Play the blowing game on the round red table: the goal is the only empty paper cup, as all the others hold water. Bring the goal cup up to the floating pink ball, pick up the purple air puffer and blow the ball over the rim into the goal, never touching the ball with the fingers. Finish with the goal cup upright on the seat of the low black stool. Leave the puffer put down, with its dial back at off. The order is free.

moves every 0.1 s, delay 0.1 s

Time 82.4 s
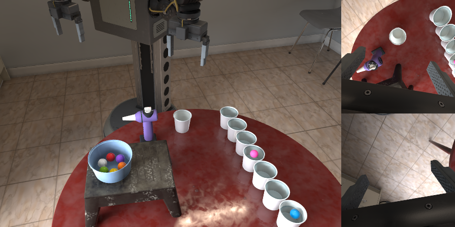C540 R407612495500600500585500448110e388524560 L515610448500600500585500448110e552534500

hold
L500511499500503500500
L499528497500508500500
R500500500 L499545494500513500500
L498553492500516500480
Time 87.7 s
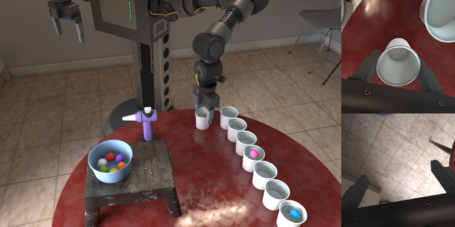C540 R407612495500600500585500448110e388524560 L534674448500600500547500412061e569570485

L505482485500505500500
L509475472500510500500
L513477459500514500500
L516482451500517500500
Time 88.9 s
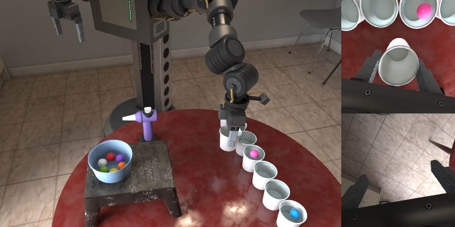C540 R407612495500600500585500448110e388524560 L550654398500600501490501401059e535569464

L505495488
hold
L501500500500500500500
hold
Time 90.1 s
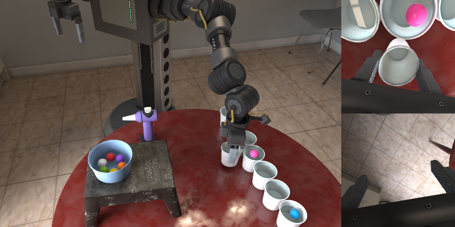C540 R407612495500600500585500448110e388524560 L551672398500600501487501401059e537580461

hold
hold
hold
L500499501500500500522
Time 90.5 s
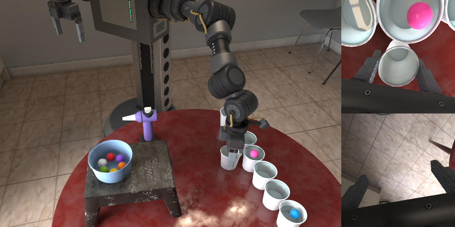C540 R407612495500600500585500448110e388524560 L551674398500600500486500401058e537581461

hold
hold
L499500500
hold
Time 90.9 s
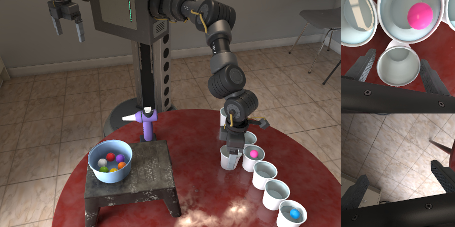C540 R407612495500600500585500448110e388524560 L551674398500600500487500401080e537581461

hold
L500489500
L500471500
L496460502499505500500
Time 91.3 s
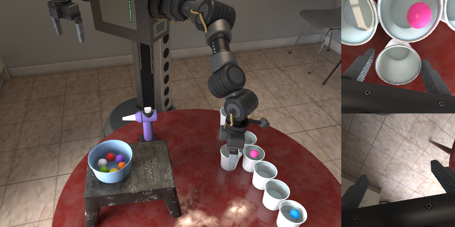C540 R407612495500600500585500448110e388524560 L551669398500600500487500401080e537578462

L489464505500512500500
L484475507500518500500
L483485507500521500500
L483491508500521500500
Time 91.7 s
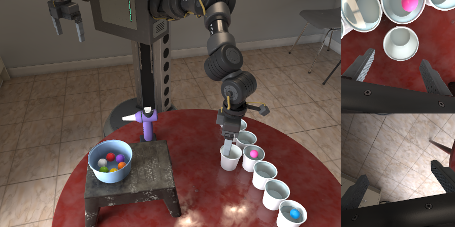C540 R407612495500600500585500448110e388524560 L546658400500600500466500406080e536567465

L483493508500521500500
L482492508500521500500
L482492508500521500500
L482493508500521500500
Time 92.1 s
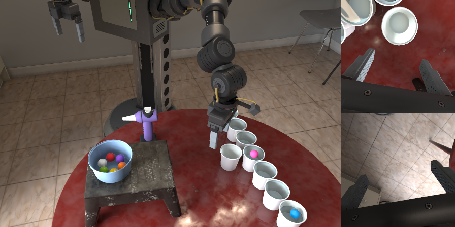C540 R407612495500600500585500448110e388524560 L540656403500600500443499418080e535562467

L482493508500521500500
L482492508500521500500
L483492508500521500500
L482492508500521500500
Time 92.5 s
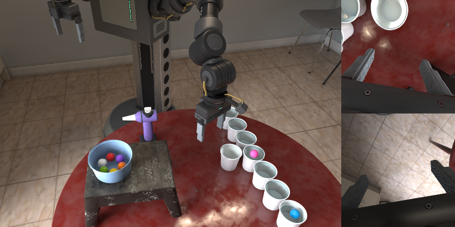C540 R407612495500600500585500448110e388524560 L532652406500600499420500441080e532555469

L483492508501521500500
L483492508501521500500
L483493508500521500500e499493504
L482493508500521500500e504496504
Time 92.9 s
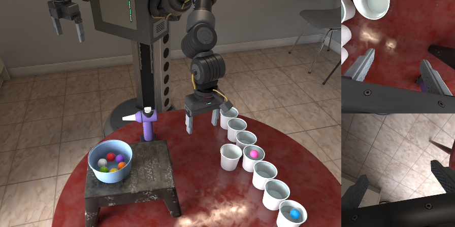C540 R407612495500600500585500448110e388524560 L526650409500600500407500463080e529551470

L482493508500521500500e506498503
L482492508500520500500e503497503
L482492508500521500500e504498503
L483492508500521500500e501497503
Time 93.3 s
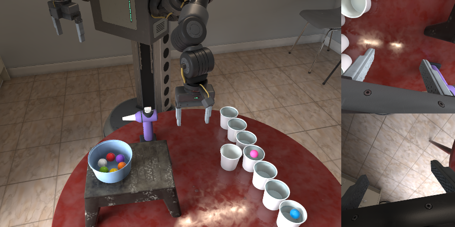C540 R407612495500600500585500448110e388524560 L518647413500600500400500495080e531550472

L483493508500521500500e500497502
L483493508500520500464e501498501
L482493508501521500500e502499501
L482492507500521501500e500498501
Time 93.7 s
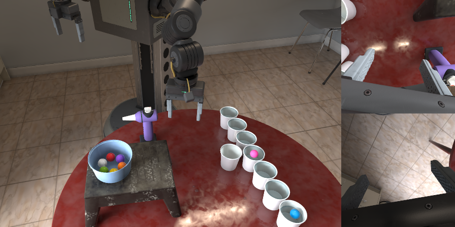C540 R407612495500600500585500448110e388524560 L512644415500600500402500520080e531549473

L482493508500521500500e499498501
L482492508500521500500e499498501
L482492508500521500500e499499500
L483493508501521500500e496497501
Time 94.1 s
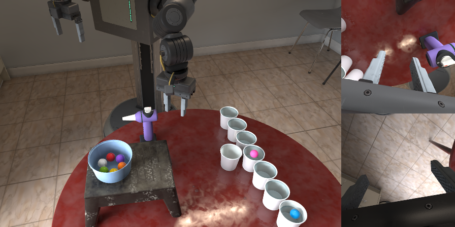C540 R407612495500600500585500448110e388524560 L505641418500600500412500548044e531548473

L483495508500521500500e496499500
L482496508500521500500e497500499
L482497508500521500500e499502498
L483497508501521500500e497501498
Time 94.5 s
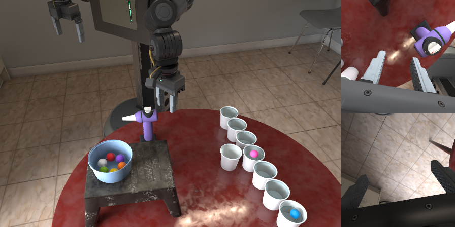C540 R407612495500600500585500448110e388524560 L497639422500600500432500574044e530547473

L483498508500521500500e496500499
L482498508500521500500e497501498
L482497508500521500500e496501498
L483497508501520500500
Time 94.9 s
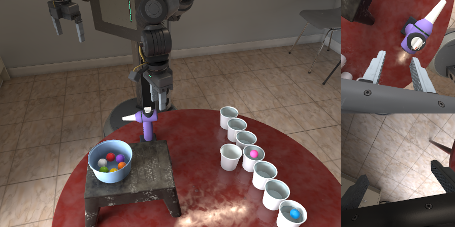C540 R407612495500600500585500448110e388523560 L490638425500600500456501590044e528548472

L483498508500520500500e494500499
L484498507500519501500e496501498
L486498506500517501500e496501498
L491498504500511500500
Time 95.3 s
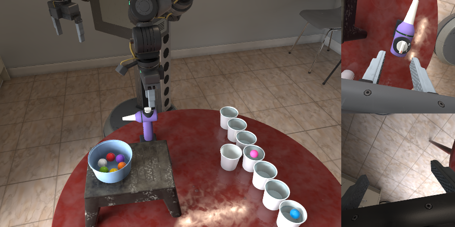C540 R407612495500600500585500448110e388524560 L484637428500600500481500598044e526548472

L495499503500505500500
hold
hold
hold
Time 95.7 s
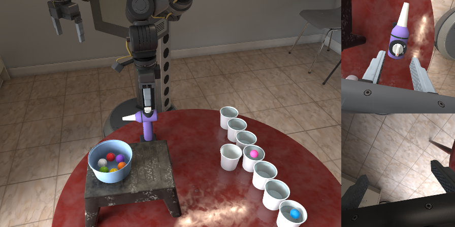C540 R407612495500600500585500448110e388524560 L483637429500600500486500599044e525547472

L500511500500497500500
L499521501500495500484
L499526501
L499520500
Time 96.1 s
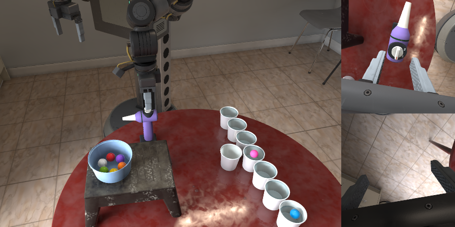C540 R407612495500600500585500448110e388524560 L483644429500600500482500598034e525551470

L500512501
hold
hold
hold
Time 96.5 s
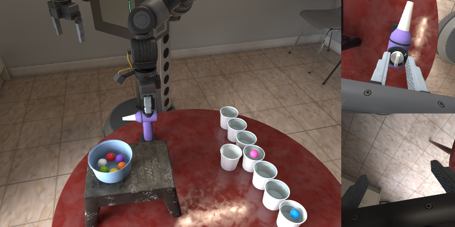C540 R407612495500600500585500448110e388524560 L483647429500600500482500598028e525552469

hold
hold
hold
L500500500500500500472
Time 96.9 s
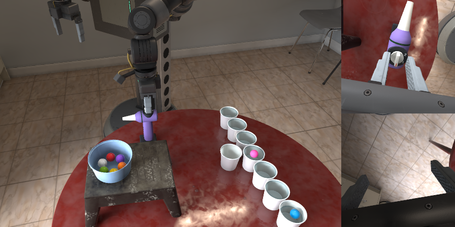C540 R407612495500600500585500448110e388524560 L483647429500600500482500598028e525552469

hold
L500500500
hold
hold
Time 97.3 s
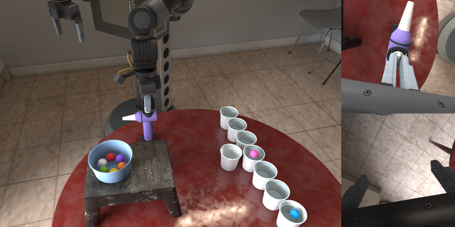C540 R407612495500600500585500448110e388524560 L483647429500600500482500598006e525552469

hold
L500502500
L500506500
L500509500
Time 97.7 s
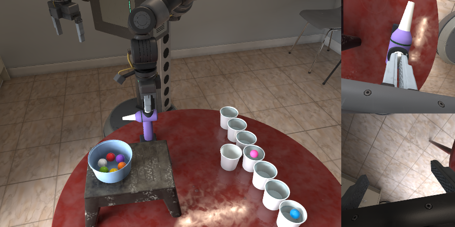C540 R407612495500600500585500448110e388524560 L483647429500600500482500598005e525552469

L500511501
L500511500501487500500
L500511500501465500500
L500511500501447500500e506515493
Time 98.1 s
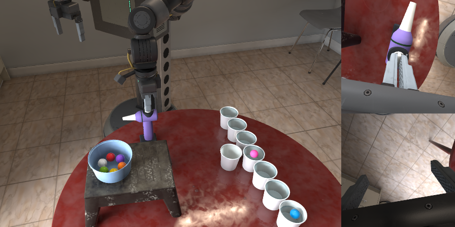C540 R407612495500600500585500448110e388524560 L483647429500600499471501596005e525553469

L500511500501440500500e507517493
L500511500501438500500e506516493
L500511500501439500500e505514494
L500511500501439500500e505514494
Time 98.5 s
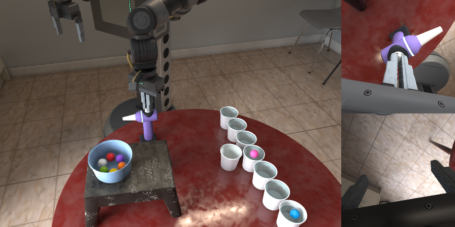C540 R407612495500600500585500448110e388524560 L483647429500600499411501545005e527556467

L500511500501439500500
L500511500500438501500
L500511500500439500500e502506498
L500511500501450500500e500504498
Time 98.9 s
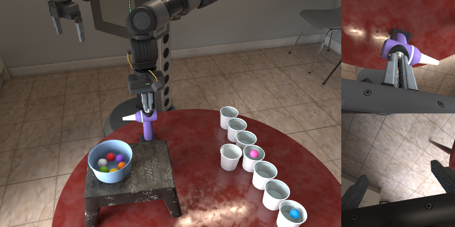C540 R407612495500600500585500448110e388524560 L483647429500600499411500455005e529560466

L500511499501471500500
L500508500501488500500
L500502500
L500500500501499500529
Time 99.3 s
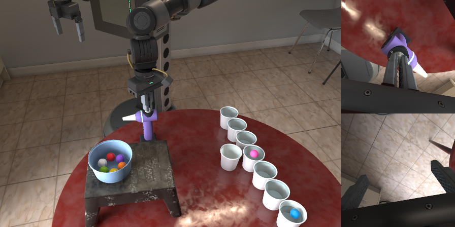C540 R407612495500600500585500448110e388524560 L483647429500600499426500433005e529559466

L500499500
hold
hold
L499500500
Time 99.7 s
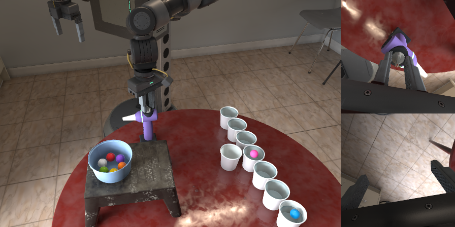C540 R407612495500600500585500448110e388524560 L483647429500600500426500433031e529559466

hold
L500500500500510500528
L500500500500529500500
L500499500500544500500
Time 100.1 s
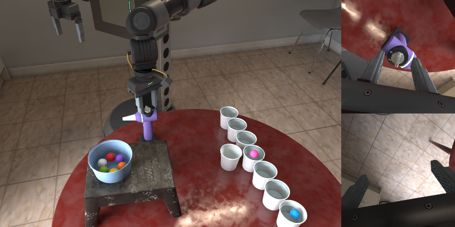C540 R407612495500600500585500448110e388523560 L483647429500600500420500440055e529559466

L500500500500550500500
L500500500500550500500e498494503
L500500500500551501500
L500500500500551501500
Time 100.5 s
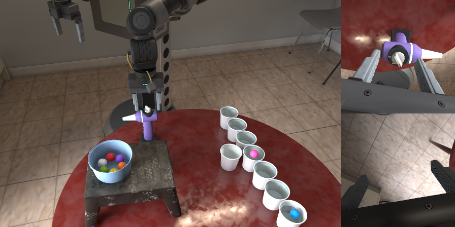C540 R407612495500600500585500448110e388524560 L483647429500600500400500503062e527556467

L500500500500551500500
L499500500499551500500
L499499500499550500500e497494503
L500500501500550500500
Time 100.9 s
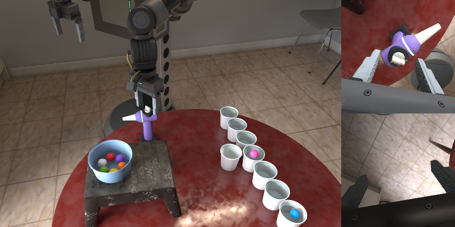C540 R407612495500600500585500448110e388524560 L482647429500600500431500573062e525552469

L501500501500551500500
L500507500500541500500e501504497
L500520500500522500500e504516491
L500531500e502522488
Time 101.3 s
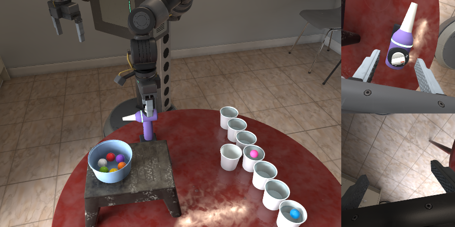C540 R407612495500600500585500448110e388523560 L482650429500600500479500598062e525554468

L501533500
L500523500
L500511501
hold
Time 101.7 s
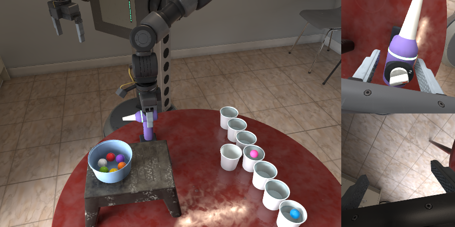C540 R407612495500600500585500448110e388524560 L483660429500600500479500598062e524559465

hold
hold
L500500500500500500460
L500500500500500500460
